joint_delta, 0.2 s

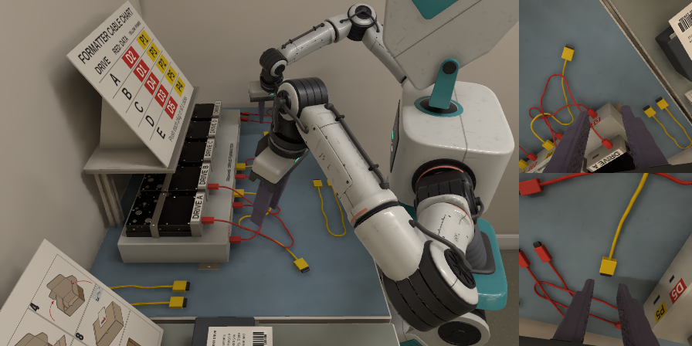R joints 124 30 -126 91 98 -85 116, 539 -273 73, 17 -37 -91, 91 42 0, 32. L joints 152 70 -114 115 116 -100 30, 377 321 211, 25 -7 -97, 26 97 0, 44. Torso joints 245. Base. Camera 217 867 722, 24 -77 -60, -96 -29 -1

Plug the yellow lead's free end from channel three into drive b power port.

R450503515500466503544500 L499501499502499501500500 T501 B500500500
